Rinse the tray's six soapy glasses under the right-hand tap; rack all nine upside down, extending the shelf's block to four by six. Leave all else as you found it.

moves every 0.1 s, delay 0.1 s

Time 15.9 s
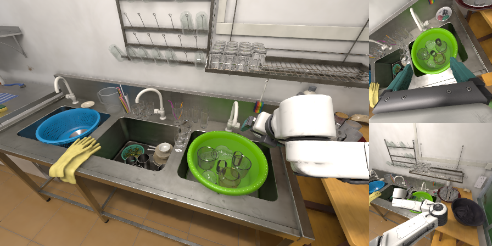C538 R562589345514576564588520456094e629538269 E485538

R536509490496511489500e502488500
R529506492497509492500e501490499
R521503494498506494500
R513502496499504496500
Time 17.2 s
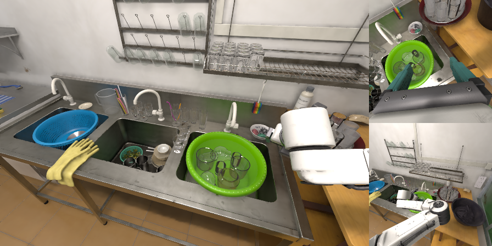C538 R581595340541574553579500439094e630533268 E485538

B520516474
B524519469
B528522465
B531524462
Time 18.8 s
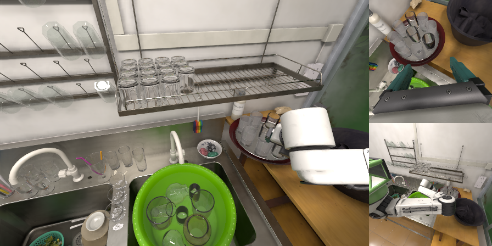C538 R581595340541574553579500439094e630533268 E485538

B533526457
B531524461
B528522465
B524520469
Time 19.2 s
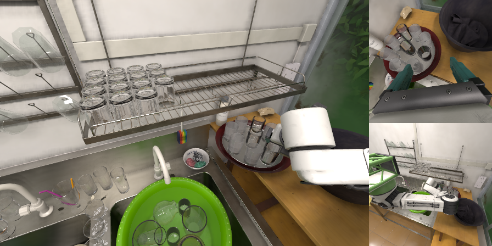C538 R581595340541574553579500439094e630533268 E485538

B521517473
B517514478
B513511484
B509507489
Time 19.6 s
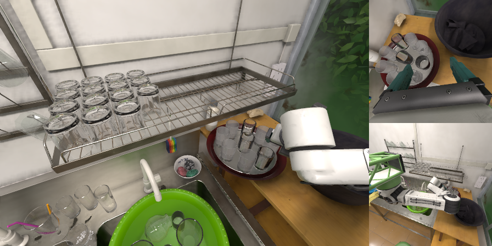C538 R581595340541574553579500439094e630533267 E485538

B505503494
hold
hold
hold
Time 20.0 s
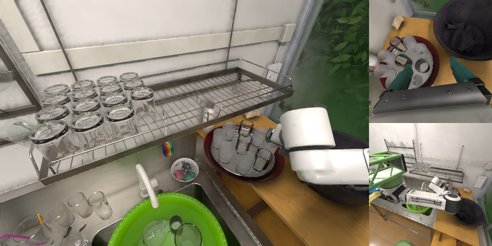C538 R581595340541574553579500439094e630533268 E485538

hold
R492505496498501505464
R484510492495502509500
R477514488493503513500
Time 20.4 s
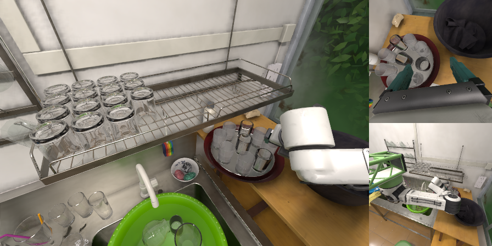C538 R579596339538577551578502438094e630534268 E485538

R473516487491504515500
R471517486491505516500
R471517486491504517500
R471516485491504517500
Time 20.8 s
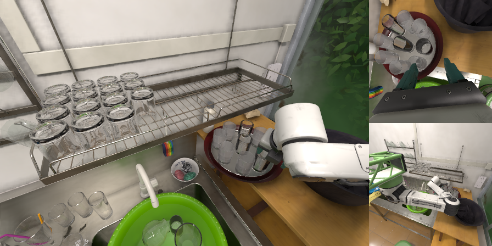C538 R568603334523589539573511432062e629541269 E485538

R472516486491504517500
R471516486491504516500
R471515486491504516500
R471515486491504516500
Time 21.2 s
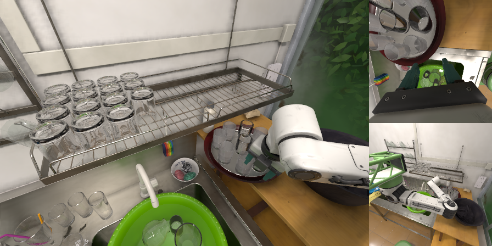C538 R556610328502597526565518426058e628551268 E485538

R471515486491504517500
R469516487491504517500e496524495
R466518489492504516500
R459521494493504516500
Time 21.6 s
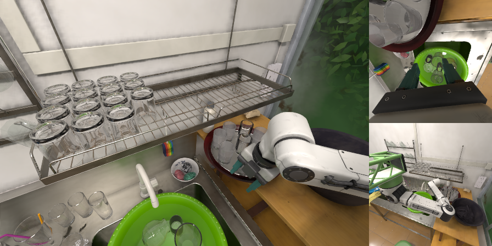C538 R543617322480597514555523420058e626561266 E485538

R454524500493504515500
R453526507495503512500
R453526513497502509500
R454526518500501506500
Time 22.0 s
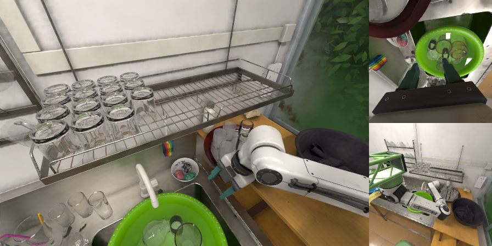C538 R524627323462592507546526415058e618574269 E485538

R456526521501500504500
R457526523502500502500
R458525525503500501500
R458525526503500501500e460508521
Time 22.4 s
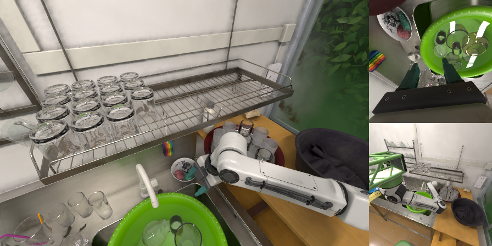C538 R505638332457590507545528415058e603583277 E485538

R458525526503500501500e458506520
R458524526503501501500e456506518
R458524526503501501500e454505516
R459525527504500501500
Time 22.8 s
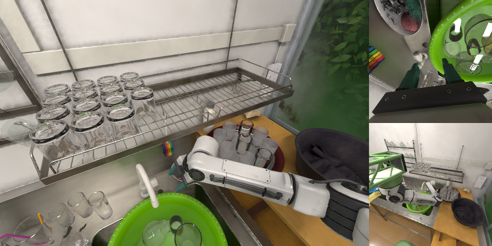C538 R487649343455589510544531416058e585586286 E485538

R461524527504500501500
R467520524
R475515519502500501500
R487507511
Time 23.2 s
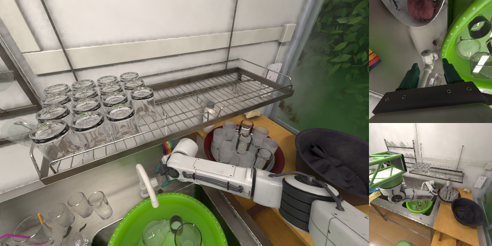C538 R472659352454588512544534417058e564587291 E485538

R496501505
hold
hold
hold
hold
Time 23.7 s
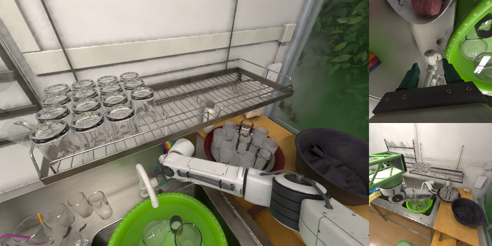C538 R470660355454588514544536417058e559587292 E485538

hold
hold
R501499500
hold
R500499500
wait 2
R495510501
R490520503
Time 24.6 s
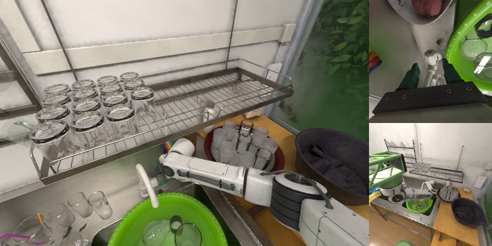C538 R470660355454588514544536417058e559587292 E485538

R487526503
R488525504
R488524503
R489521503
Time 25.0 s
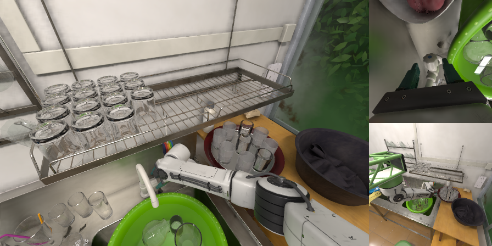C538 R465670356454588513544536417058e549588291 E485538

R493513502
hold
hold
R501499500501500500460
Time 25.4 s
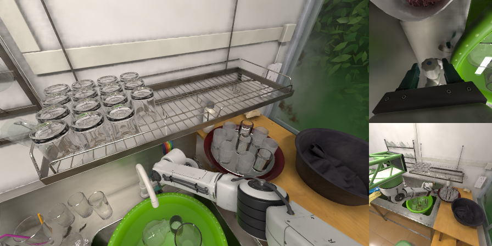C538 R462676357454588513544536417058e540589289 E485538

R500500500500500500460
R500500500500500500460
hold
hold
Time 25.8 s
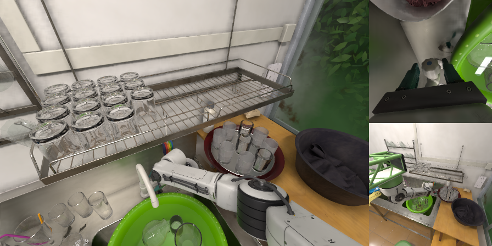C538 R462676357454588514544536417058e540589289 E485538

hold
hold
R500499500500500500460
R500499500500500500460
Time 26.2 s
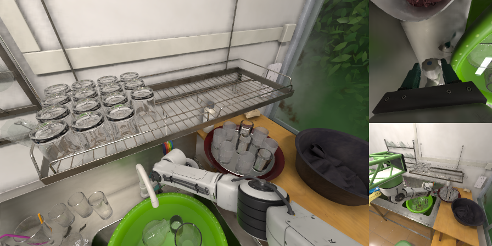C538 R462676357454588514544536418047e540589289 E485538

R500499500500500500460
hold
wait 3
R500499501504500502500
R500499501508500504500e518508497
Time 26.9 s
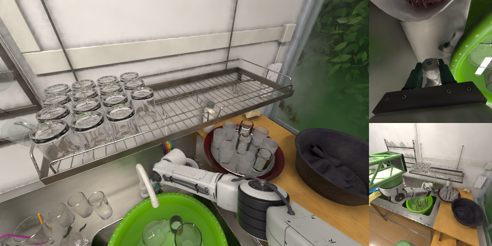C538 R462676357454588514544536418041e540589289 E485538

R500499502512500506500
R500499502513500507500
R500499502512500506500
R499498502509500505513
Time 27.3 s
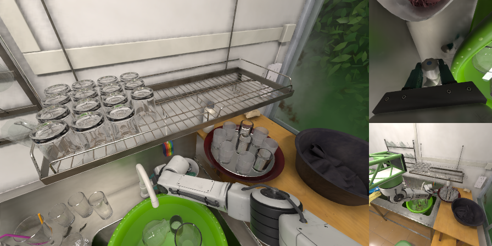C538 R462676357448581526540551424041e549594286 E485538

R499498501505500503500
hold
hold
hold
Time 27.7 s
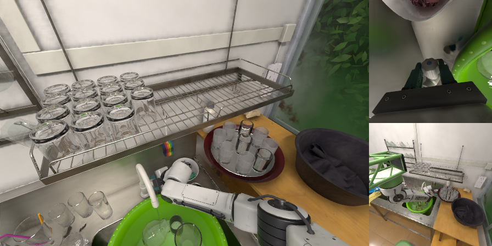C538 R462676357444576533538559428041e552598283 E485538

hold
hold
hold
hold
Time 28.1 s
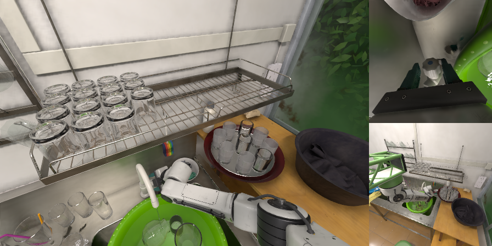C538 R462675358444576533538559429054e551598283 E485538

hold
R509488495498500499500
R519475490497500497514
R531467486499500495500e545499497
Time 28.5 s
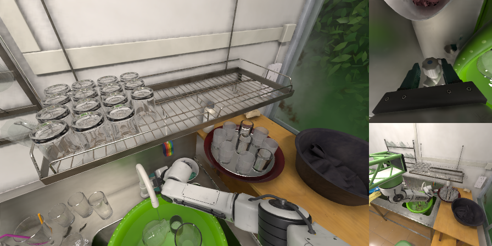C538 R463674357444577532538558428054e554598283 E485538

R537466482501500492500e548498494
R543467480503499489500
R545468479505499488500
R546470479505499487500
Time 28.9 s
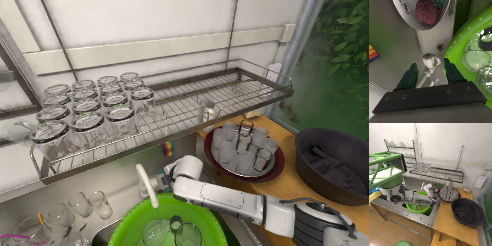C538 R477660350453582533544554429068e573598281 E485538

R546470479506499487500
R547470479506499487500
R547470479506499486500
R547469479506500486500e535481495
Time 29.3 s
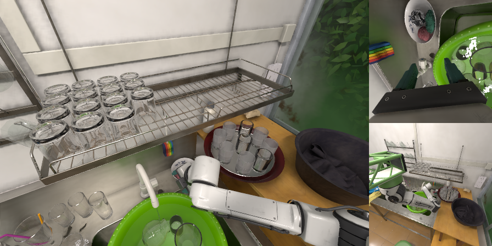C538 R497647341467586540555552434068e590595275 E485538

R547469480506500486500e534479495
R548469481506499485500
R547469482507499484500
R545471486508499483500
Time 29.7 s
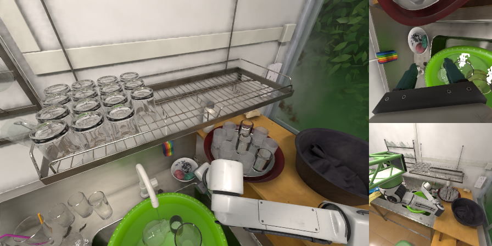C538 R516634333484586548565546439068e604587273 E485538

R543473490508499482500
R538476494508499481500
R534478498508499481500
R530480501508499481500
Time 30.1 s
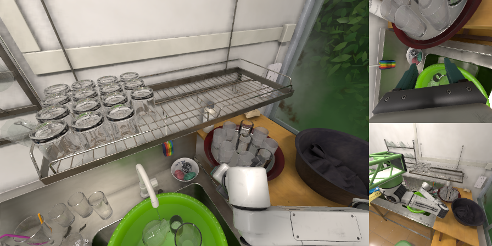C538 R534623328505581558576535445068e613577272 E485538

R528481502509499481500
R526483503509499482500
R524487504508499482500
R519496507508499482500
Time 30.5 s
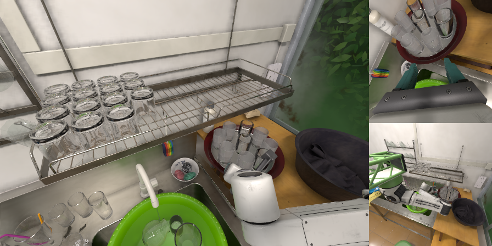C538 R546615329524570568584520450068e615568276 E485538

R513507510509499482500
R506518512508500485500
R501523511506500488500
R499517507503500493500
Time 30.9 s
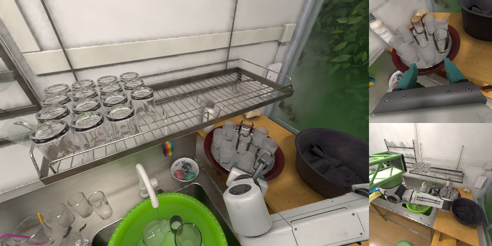C538 R552617333538553576588504452068e611566281 E485538

R499506502501500497500
hold
hold
R500500500
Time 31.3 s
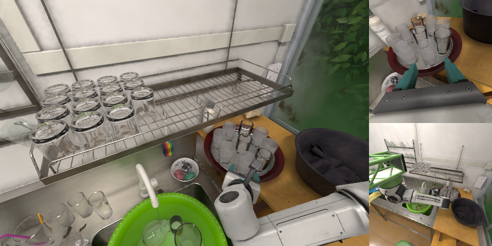C538 R551622334542548577588500453068e607568283 E485538

hold
hold
hold
hold
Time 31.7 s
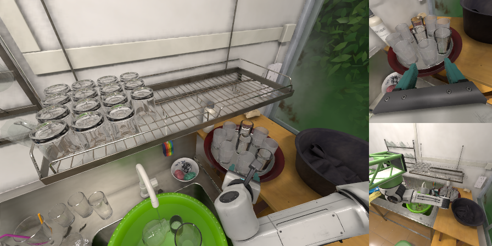C538 R551622334542548577588500453068e607568283 E485538

hold
hold
hold
hold
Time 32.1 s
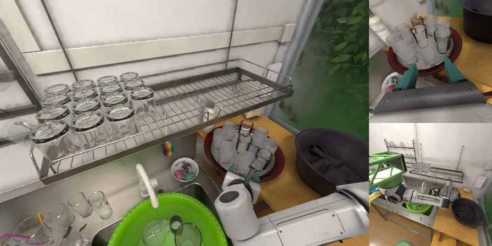C538 R551622334542548577588500453068e607568283 E485538

hold
R504503510
R508507520
R511510525
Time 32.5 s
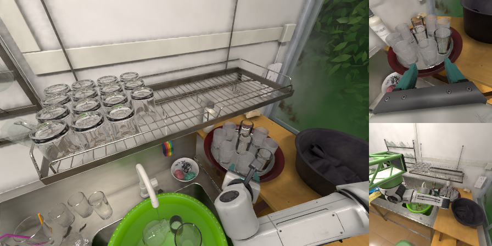C538 R552622336541548577588500453068e607567283 E485538

R511512524
R510511520
R508509515
R507507513
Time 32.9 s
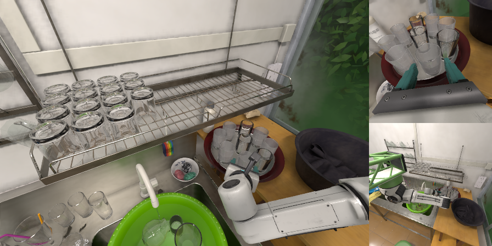C538 R556627346542548577588500452068e608566283 E485538

R507507511
R504504507
hold
hold
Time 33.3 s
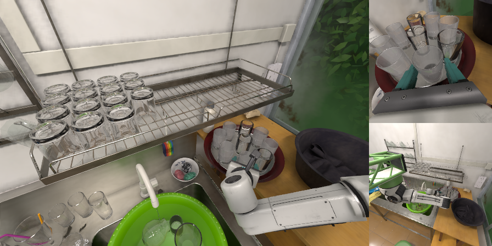C538 R559630350542548577588500452068e608566283 E485538

R500500500500500500460
R500500500500500500460
R500499499500500500460
R500499499
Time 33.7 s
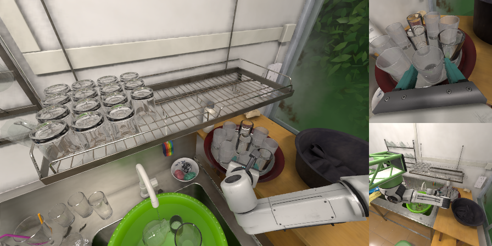C538 R559630350542548577588500452068e608566283 E485538

hold
R500500500500500500460
R500500500500500500490
R500500500500500500490
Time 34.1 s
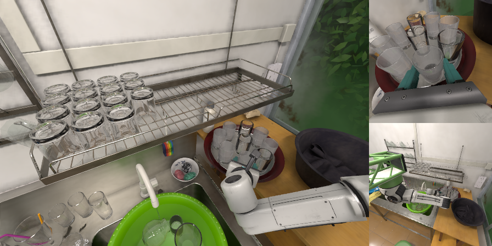C538 R559630350542548577588500452060e608566283 E485538

R500500500500500500490
hold
hold
hold
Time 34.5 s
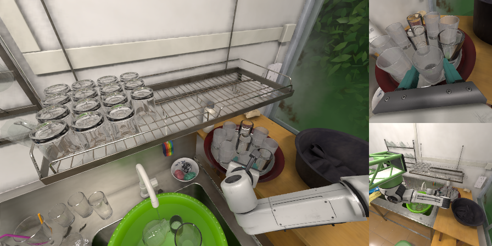C538 R559630350542548577588500452060e608566283 E485538

hold
hold
R498486497
R495473491
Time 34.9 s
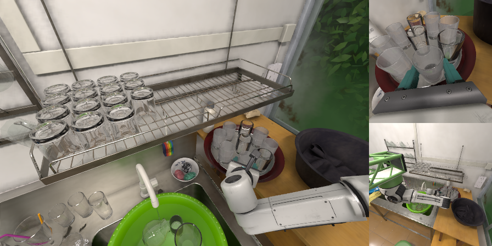C538 R559630350542548577588500452060e608566283 E485538

R486471478500498500500
R476479467500496500500
R467488465501491500500
R460495469501486500500e488500509
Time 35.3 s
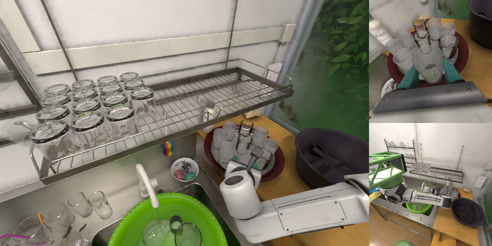C538 R553620342539549578589500455060e609563284 E485538

R456503474500483500500
R455509476500482500500
R454517477500483500500
R455524477500484500500e480531499
